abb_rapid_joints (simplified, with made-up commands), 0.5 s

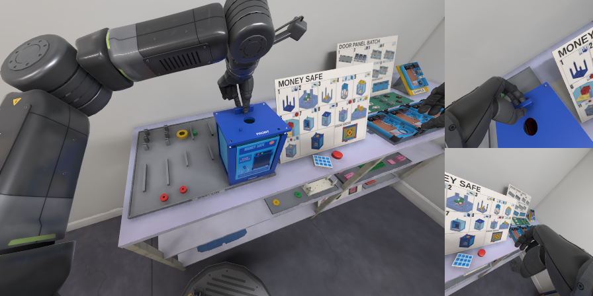R joints 131 71 -92 119 65 -89 64, 498 -352 274, 25 -8 -97, 91 -33 26, 30, tips 15 24 124, 21 69 126, 4 69 125, -12 70 122, -28 72 109. L joints 121 21 -88 93 77 -97 102, 547 39 234, 2 -17 -98, -88 -48 7, 6, tips 15 -35 124, 24 -56 125, 6 -56 125, -10 -43 56, -22 -41 51. Torso joints 189. Base. Head 12 38. Camera 155 16 471, 67 16 -73, 20 -98 -3
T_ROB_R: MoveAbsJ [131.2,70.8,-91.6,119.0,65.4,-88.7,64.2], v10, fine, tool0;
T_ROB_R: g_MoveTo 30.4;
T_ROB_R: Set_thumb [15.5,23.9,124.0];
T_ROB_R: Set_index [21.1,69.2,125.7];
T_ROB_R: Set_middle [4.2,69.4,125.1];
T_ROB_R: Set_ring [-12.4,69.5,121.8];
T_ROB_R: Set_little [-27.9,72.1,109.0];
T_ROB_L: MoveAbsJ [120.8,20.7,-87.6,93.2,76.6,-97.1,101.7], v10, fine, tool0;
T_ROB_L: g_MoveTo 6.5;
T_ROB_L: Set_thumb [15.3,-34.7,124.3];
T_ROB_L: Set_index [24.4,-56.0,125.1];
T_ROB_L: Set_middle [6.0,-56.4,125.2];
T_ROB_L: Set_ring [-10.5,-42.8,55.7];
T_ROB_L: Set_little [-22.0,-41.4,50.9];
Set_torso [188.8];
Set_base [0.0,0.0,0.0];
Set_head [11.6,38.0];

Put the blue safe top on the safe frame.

T_ROB_R: g_MoveTo 30.1;
T_ROB_R: Set_index [21.1,69.5,125.7];
T_ROB_R: Set_middle [4.2,68.8,125.1];
T_ROB_L: MoveAbsJ [119.7,21.3,-87.9,94.8,75.4,-96.0,102.5], v20, fine, tool0;
T_ROB_L: g_MoveTo 0.0;
T_ROB_L: Set_thumb [19.1,-60.0,113.9];
T_ROB_L: Set_index [21.8,-45.3,120.7];
T_ROB_L: Set_middle [5.6,-46.5,120.5];
T_ROB_L: Set_ring [-10.7,-43.1,55.5];
T_ROB_L: Set_little [-21.6,-41.3,50.9];
